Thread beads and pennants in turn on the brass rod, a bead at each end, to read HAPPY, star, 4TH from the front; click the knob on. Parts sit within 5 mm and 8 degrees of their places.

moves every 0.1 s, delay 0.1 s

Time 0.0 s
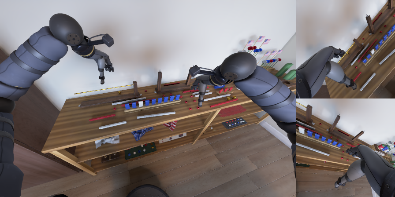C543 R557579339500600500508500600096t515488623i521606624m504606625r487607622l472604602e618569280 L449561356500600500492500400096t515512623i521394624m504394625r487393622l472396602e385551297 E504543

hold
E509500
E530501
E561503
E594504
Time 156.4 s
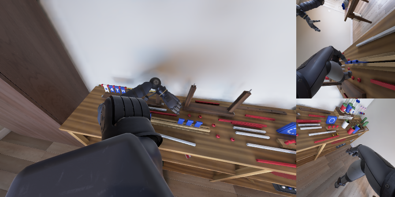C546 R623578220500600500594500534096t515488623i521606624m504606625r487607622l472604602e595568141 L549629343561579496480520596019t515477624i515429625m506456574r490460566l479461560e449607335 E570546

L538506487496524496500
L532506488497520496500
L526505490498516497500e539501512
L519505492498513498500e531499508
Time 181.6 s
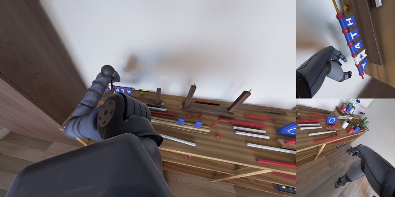C546 R623578220500600500594500534096t515488623i521606624m504606625r487607622l472604602e595568141 L430613402433558546427456448020t515477625i515429626m507456573r490459563l478461557e419602301 E570546

L527496475491529499500r500500502e502505489
L526497474491529500500r500500502e502505491
L525498474491529500500l500500501e497499493
L524499474491528500500e499500495
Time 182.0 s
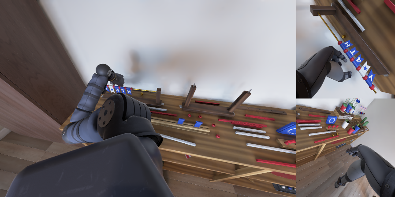C546 R623578220500600500594500534096t515488623i521606624m504606625r487607622l472604602e595568141 L443612391458565564413451491020t515477625i515429626m507456574r490459565l479461559e419603297 E570546

L523500474491529500500e503504499
L523502474492529500500e500500499
L523504475492529500500e496495500
L522505477492529500500e495493502
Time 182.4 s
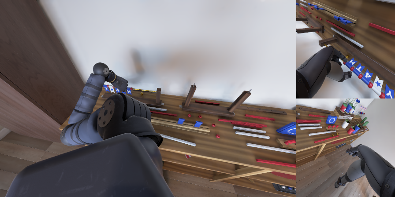C546 R623578220500600500594500534096t515488623i521606624m504606625r487607622l472604602e595568141 L453612381483571568418452530020t515477625i515429626m507456574r490459566l478461559e419604296 E570546

L522507478492529500500e496493505
L521510479492530500500e495492506
L521511480492530500500e493488507
L521512481493529499500e495489509
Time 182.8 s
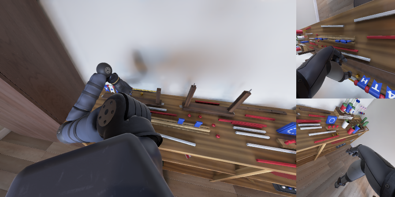C546 R623578220500600500594500534096t515488623i521606624m504606625r487607622l472604602e595568141 L465617370516579559445458572020t515477625i515429626m507456574r490459566l478461559e416599298 E570546

L521513481493529499500e499494512
L522515482493529499500
L522516483494529499500
L520516484494527499500
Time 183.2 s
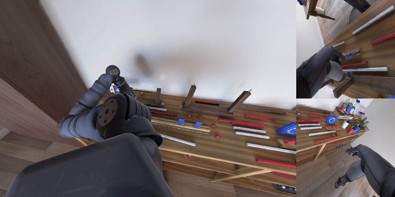C546 R623578220500600500594500534096t515488623i521606624m504606625r487607622l472604602e595568141 L475622362537583541477466591020t515477625i515429626m507456574r490459566l478461559e416597302 E570546

L518516485495524500500
L515514488496520500500
L512512490496516499500
L510511493497512499500
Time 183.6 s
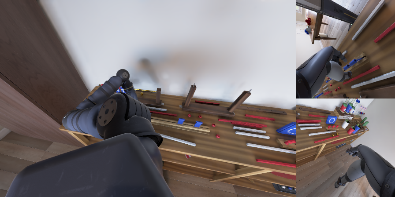C546 R623578220500600500594500534096t515488623i521606624m504606625r487607622l472604602e595568141 L483630354549585518512473596020t515477625i515429626m507456574r490459566l478461559e419597310 E570546

L507509495498509500500
L504504497499505500500
L501501499
hold
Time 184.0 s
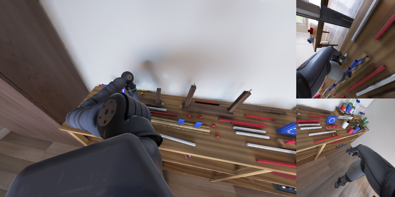C546 R623578220500600500594500534096t515488623i521606624m504606625r487607622l472604602e595568141 L485632352551585512521475595020t515477625i515429626m507456574r490459566l478461559e420597312 E570546

hold
L500506500
L500513500
L500516499501500500500
L500516499
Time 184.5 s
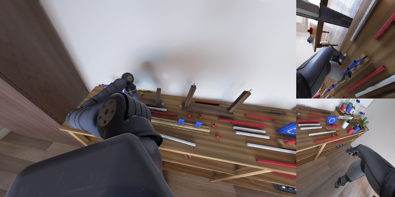C546 R623578220500600500594500534096t515488623i521606624m504606625r487607622l472604602e595568141 L485636352550585512520475595020t515477625i515429626m507456574r490459566l478461559e420598311 E570546

L500514499
L500510500
L500505500
hold
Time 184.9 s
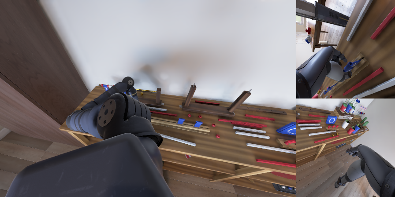C546 R623578220500600500594500534096t515488623i521606624m504606625r487607622l472604602e595568141 L485642352551585513520474594020t515477625i515429626m507456574r490459566l478461559e420599310 E570546

hold
Lt501494500i500506500
Li500507500
Lt500494500i500507500
Lt500494500i501507500
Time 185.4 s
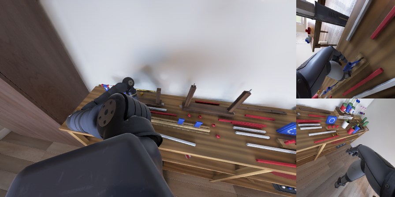C546 R623578220500600500594500534096t515488623i521606624m504606625r487607622l472604602e595568141 L485642352551585513520474594014t515473625i515433626m507456574r490459566l478461559e420599310 E570546

Li501507500
Lt500495500i501507500
Lt500498499i500504499
Lt500494498i500506498m500500499l500500499
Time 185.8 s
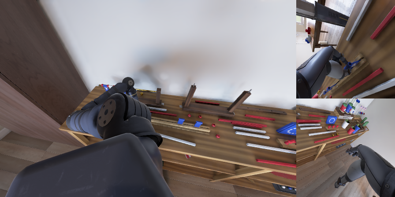C546 R623578220500600500594500534096t515488623i521606624m504606625r487607622l472604602e595568141 L485641352551585513520474594006t515469625i516440627m507456574r490459566l478461559e420599309 E570546

Lt501492497i501507497m500500497r500500497l501500497
Lt500491498i501508498
Lm500500497r500500497
Li501508498m500500497r500500497l500500498
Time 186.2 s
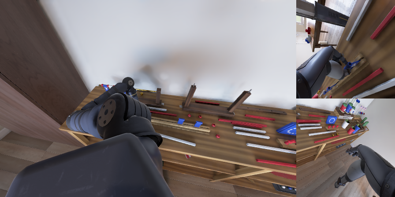C546 R623578220500600500594500534096t515488623i521606624m504606625r487607622l472604602e595568141 L485642352551585513520474594005t515468624i516440626m507456572r490460563l479461557e420599309 E570546

Lm500500497l500500498
hold
L500497500t501492498m500500497r500499498l500499498
L500494500
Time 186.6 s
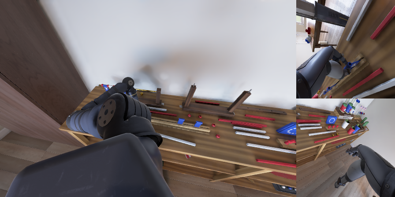C546 R623578220500600500594500534096t515488623i521606624m504606625r487607622l472604602e595568141 L485641352551585513520474594005t515468625i516441626m507456569r490460561l479461555e420599309 E570546

L500491500
L499489501500499500500m500500498r499499498l500499499
L496486502500497499500
L493482504499494499500
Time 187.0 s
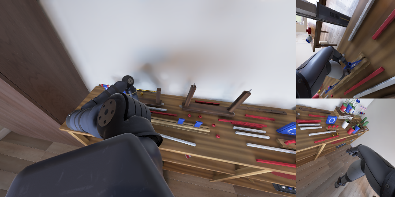C546 R623578220500600500594500534096t515488623i521606624m504606625r487607622l472604602e595568141 L485638352550585513520474594005t515468625i516441626m507456566r490459559l478459553e420598310 E570546

L488480506498490499500
L484479508498486498500
L479478510498482498500
L475478513498478498500
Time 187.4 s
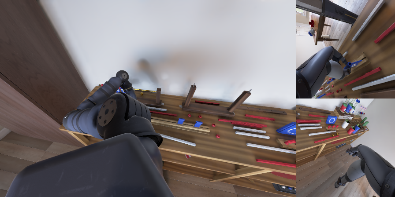C546 R623578220500600500594500534096t515488623i521606624m504606625r487607622l472604602e595568141 L480629355550585519505476597005t515468625i516441626m507456565r490458558l478459553e418597308 E570546

L471480515498474497500
L468481517498472497500
L466481517498471497500
L465482518498470497500
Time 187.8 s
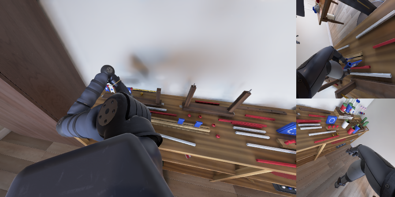C546 R623578220500600500594500534096t515488623i521606624m504606625r487607622l472604602e595568141 L465619364542584536462480590005t515468625i516441626m507456565r490458558l478459553e415596300 E570546

L465482518498470498500
L465482518498470499500
L465483519499470499500
L465483520499470498500
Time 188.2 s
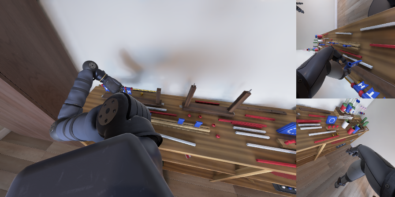C546 R623578220500600500594500534096t515488623i521606624m504606625r487607622l472604602e595568141 L449611372524584549425485564005t515468625i516441626m507456565r490458558l478459553e413594296 E570546

L465484520500470498500
L465484521501470499500e502503501
L465485522501470499500e503504505
L466487523501470498500e502502505
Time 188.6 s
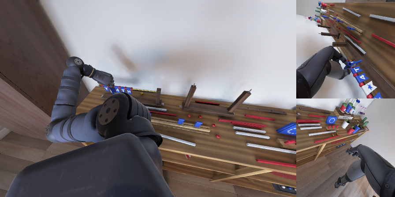C546 R624578220500600500594500534096t515488623i521606624m504606625r487607622l472604602e595568141 L432603382502584555404488523005t515468625i516441626m507456565r490458558l478459553e413594297 E570546

L466489524502470498500e506507510
L466491524503470498500e507507511
L467494523503471497500e508509512
L468497523503471497500e510510515
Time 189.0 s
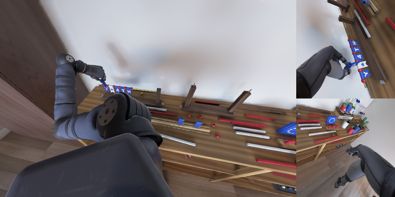C546 R623578220500600500594500534096t515488623i521606624m504606625r487607622l472604602e595568141 L416599392481583553403492477005t515468625i516441626m507456565r490458558l478459553e416597301 E570546

L469502522502470497500e509509512
L470505522502470497500
L470510521503470496500
L472515521503471496500
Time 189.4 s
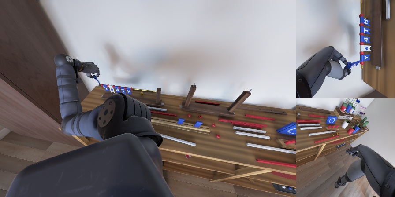C546 R623578220500600500594500534096t515488623i521606624m504606625r487607622l472604602e595568141 L403599400466583544419498441005t515468625i516441626m507456565r490458558l478459553e418599305 E570546

L475522520502472496500
L480529519501473495500
L485532517501476496500
L490531515501480497500
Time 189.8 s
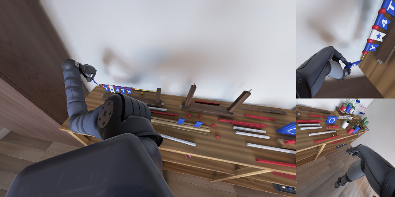C546 R623578220500600500594500534096t515488623i521606624m504606625r487607622l472604602e595568141 L390611409457586527456506410005t515468625i516441626m507456565r490458558l478459553e424603310 E570546

L494529512501484497500
L497527510501488498500
L500523507500491499500
L503518505500495499500
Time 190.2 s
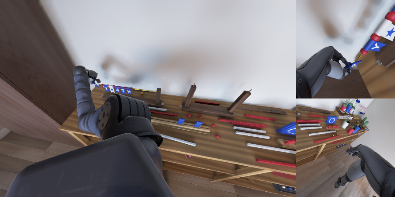C546 R623578220500600500594500534096t515488623i521606624m504606625r487607622l472604602e595568141 L387622414455588518476508403005t515468625i516441626m507456565r490458558l478459553e428606313 E570546

L503509503500498500500
hold
hold
L500500499
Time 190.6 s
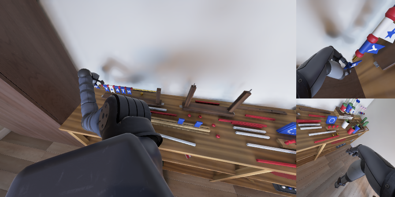C546 R623578220500600500594500534096t515488623i521606624m504606625r487607622l472604602e595568141 L388627415455588516482508402005t515468625i516441626m507456565r490458558l478459553e430608314 E570546

L501500499
L506500499501500500500
L511499498
L512499497
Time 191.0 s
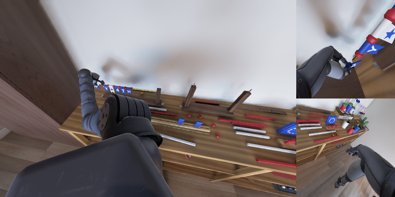C546 R623578220500600500594500534096t515488623i521606624m504606625r487607622l472604602e595568141 L389626415455588517481509402005t515468625i516441626m507456565r490458558l478459553e430609313 E570546

L512500498
L510500498
L510500498
L515500497
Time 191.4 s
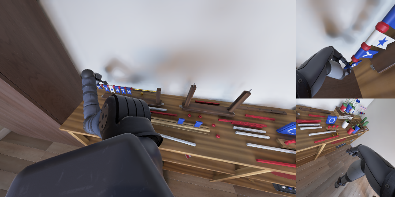C546 R623578220500600500594500534096t515488623i521606624m504606625r487607622l472604602e595568141 L395626414455588517481509402005t515468625i516441626m507456565r490458558l478459553e432612311 E570546

L520500496
L523500496
L525500495
L520500496
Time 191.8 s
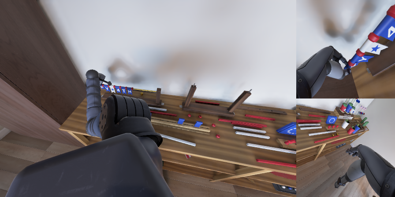C546 R623578220500600500594500534096t515488623i521606624m504606625r487607622l472604602e595568141 L403626412455588517481509402005t515468625i516441626m507456565r490458558l478459553e434614310 E570546

L514500498
L507500498
L502500499
hold
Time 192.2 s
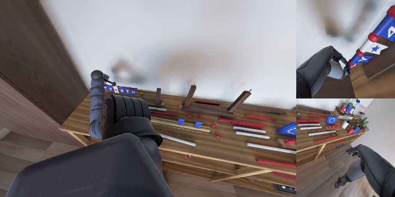C546 R623578220500600500594500534096t515488623i521606624m504606625r487607622l472604602e595568141 L409626411455588517481509402005t515467625i516440626m507456565r490458558l478459553e437617308 E570546

hold
L500499500t500496499i501504499
Lt499500500i500501500
L500498500t500502500i500498500
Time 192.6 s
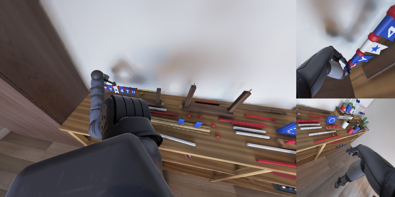C546 R623578220500600500594500534096t515488623i521606624m504606625r487607622l472604602e595568141 L409626411455588517481509402005t515468625i516440626m507456565r490458558l478459553e437616308 E570546

L501497499t500503500i499497500
L506494497499501500500t500504500i499496500
L513491495498502499500t500507500i499492500m500500502r500500502l500500501
L522488493498503498500t501509500i500489499r501502503l500500503
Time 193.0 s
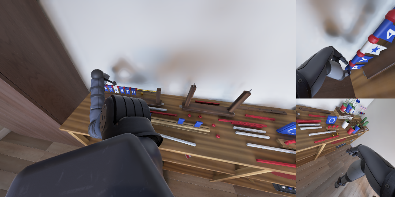C546 R623578220500600500594500534096t515488623i521606624m504606625r487607622l472604602e595568141 L411624410455588516480508402010t515471625i515437626m507456565r490458558l478459553e436616308 E570546

L531488491497505498500i500492499m500503505r501503504l501502505
L539488489496506498500t500504499m500502505r500502504
L547488486495507497500m499500506r500500502l500500502
L554490484494509496500r500500502l500500502
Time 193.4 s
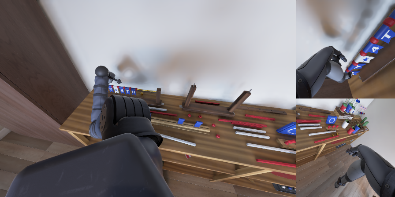C546 R623578220500600500594500534096t515488623i521606624m504606625r487607622l472604602e595568141 L429618405460590515472504404022t515479624i515427625m507458571r490461563l479460558e438617309 E570546

L558492483493510496500m500499502r500500502
L560495482493510496500m500499501r500500502
L561498481492510496500
L561500480492511496500m500500501r500499501
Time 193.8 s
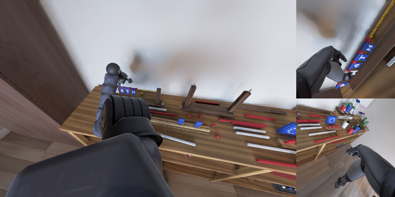C546 R623578220500600500594500534096t515488623i521606624m504606625r487607622l472604602e595568141 L452616397466593512459497409023t515479624i515427625m506457573r490461565l478460559e440618310 E570546

L561500480492512495500
L560501479491512495500
L560501478490512495500e501492516
L560501478490512494500e484479519
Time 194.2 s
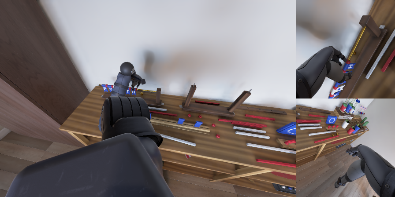C546 R623578220500600500594500534096t515488623i521606624m504606625r487607622l472604602e595568141 L479617388474596505443489418023t515479624i515427625m506457574r490460566l478460559e445619316 E570546

L558503477490512494500e484475523
L558504476489512493500e493478526
L559504475488513493500e508487525
L559504475488513492500e520496522
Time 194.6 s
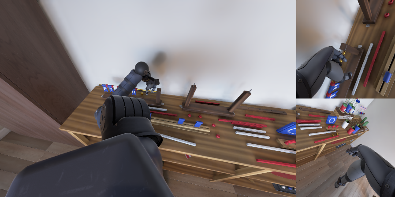C546 R624578220500600500594500534096t515488623i521606624m504606625r487607622l472604602e595568141 L505618376481598494428482433023t515479624i515427625m506457574r490460566l478460559e441610326 E570546

L559504476488512491500
L559505475487512491500
L559505475487513490500
L558505474488513490500
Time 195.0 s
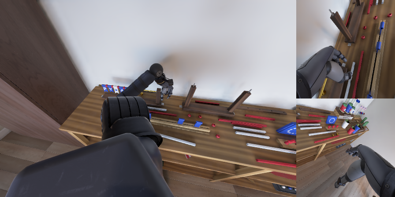C546 R623578220500600500594500534096t515488623i521606624m504606625r487607622l472604602e595568141 L531620364490597478415480452023t515479624i515427625m506457574r490460566l478460559e451609335 E570546

L558505473488513490500
L557506472489512490500
L557507472490512491500e542511501
L557508471491512492500e546512497
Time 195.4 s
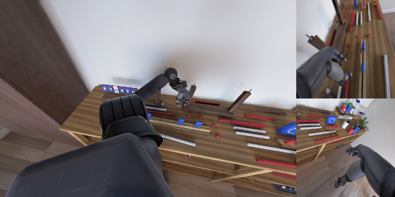C546 R623578220500600500594500534096t515488623i521606624m504606625r487607622l472604602e595568141 L556623351496593463405485473023t515479624i515427625m506457574r490460566l478460559e466611340 E570546

L557509470492512492500
L557512468493512493500
L556514468493512494500
L554518469494512495500
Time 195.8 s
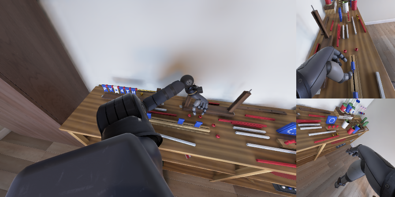C546 R623578220500600500594500534096t515488623i521606624m504606625r487607622l472604602e595568141 L584628335496587452400493496023t515479624i515427625m506457574r490460566l478460559e492616337 E570546

L551522470495511495500
L545526473497509496500
L539528477498508497500
L531528482498506498500
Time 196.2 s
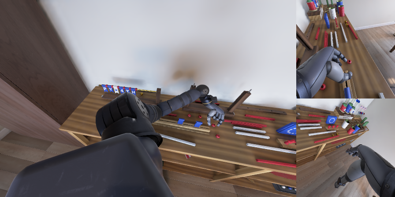C546 R623578220500600500594500534096t515488623i521606624m504606625r487607622l472604602e594568141 L601637324492585448401498511023t515479624i515427625m506457574r490460566l478460559e506617332 E570546

L523526486498504498500
L516522490499503499500
L510518494500502499500
L504510497
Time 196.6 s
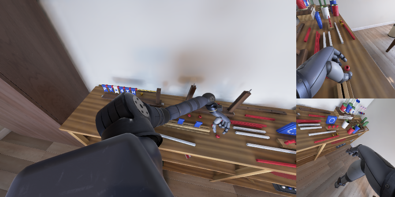C546 R623578220500600500594500534096t515488623i521606624m504606625r487607622l472604602e594568141 L611648318490584446402499518023t515479624i515427625m506457574r490460566l478460559e517616326 E570546

L501504499
hold
hold
L501506500
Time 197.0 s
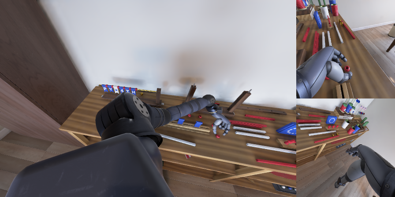C546 R623578220500600500594500534096t515488623i521606624m504606625r487607622l472604602e595568141 L612650318490584446402500518023t515479624i515427625m506457574r490460566l478460559e518616325 E570546

L503513500
L504516500
L504515500
L502513500
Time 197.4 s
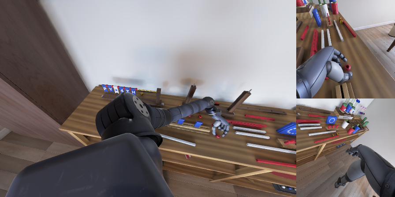C546 R623578220500600500594500534096t515488623i521606624m504606625r487607622l472604602e594568141 L613656318490584446402500518023t515479624i515427625m506457574r490460566l478460559e520616323 E570546

L501509500
L500505500
hold
L500500500t500500501
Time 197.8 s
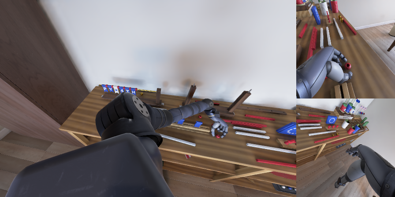C546 R623578220500600500594500534096t515488623i521606624m504606625r487607622l472604602e595568141 L613659318491584446402500518022t515479624i515427625m506457574r490460566l478460559e521616323 E570546

Lt500498500i500504499
Lt500495500i500506499m500500497r500500498l501500498
L500500499t500491498i501510498r500500497
L501499499t500489498i501510498m500500497l501500497
Lt501489498i502511498m500500497r500500497
Lt501490498i501509498m500500497r500500497l500500498
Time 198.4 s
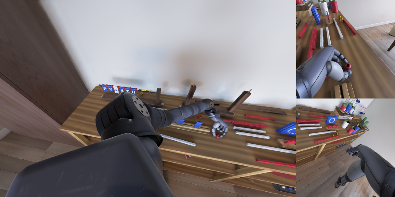C546 R623578220500600500594500534096t515488623i521606624m504606625r487607622l472604602e594568141 L614659318490584447402500518009t515471623i516436624m506457571r490460563l479460557e521616323 E570546

Li501509498m500500497l500500498
L498495501t501489497i501511497m500500497r500500497l500500498
L496488501t501488497i501512497m500500497l500499498
L491481504501499501500t501487497m500500497r500499497l500499498
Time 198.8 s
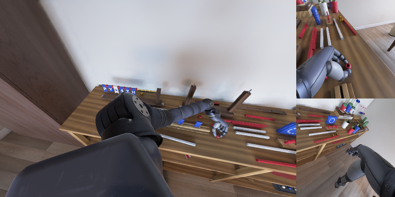C546 R623578220500600500594500534096t515488623i521606624m504606625r487607622l472604602e594568141 L613658318490584446402500518008t515470623i516437624m507457567r490460560l479460555e520616323 E570546

L485475507502498502500t501486496i502513496m500500497l500499498
L477469509503497503500t501485496i502515496m500499498l500499498
L469465512505496504500r499499499
L461464516506496505500
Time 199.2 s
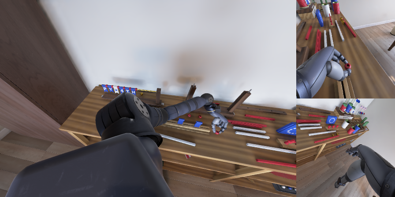C546 R623578220500600500594500534096t515488623i521606624m504606625r487607622l472604602e594568141 L607647320490585449401497515008t515469623i515438625m507457564r491459557l479459552e513617327 E570546

L455465519506495506500
L450468521506494507500i503515495m500499499r500499499
L447471521507494507500
L446475522507494508500
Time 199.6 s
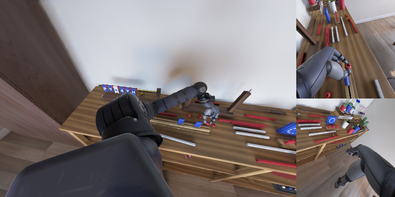C546 R623578220500600500594500534096t515488623i521606624m504606625r487607622l472604602e594568141 L584630330486590458401487504008t515469624i516438625m507455563r490458556l478458551e493614339 E570546

L445478523508493508500
L444481524508493508500e458485513
L443483524508493508500e457485509
L442486525508493508500e450474512
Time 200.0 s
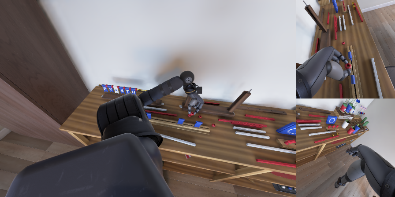C546 R623578220500600500594500534096t515488623i521606624m504606625r487607622l472604602e594568141 L560621340481593468403476490008t515469624i516438625m507455562r490458556l478458551e474607345 E570546

L442488525509493509500e447469511
L442489525509492509500e451472503
L442490525509492509500e454477496
L442492526509493509500e457480490
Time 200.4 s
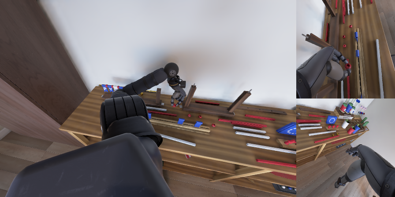C546 R624578220500600500594500534096t515488623i521606624m504606625r487607622l472604602e595568141 L534616352473594478409468475008t515469624i516438625m507455562r490458556l478458551e452596346 E570546

L442493526509493509500e458479487
L442493526509492510500e459479485
L441493526509492510500e465485481
L441493527509492510500e472494478
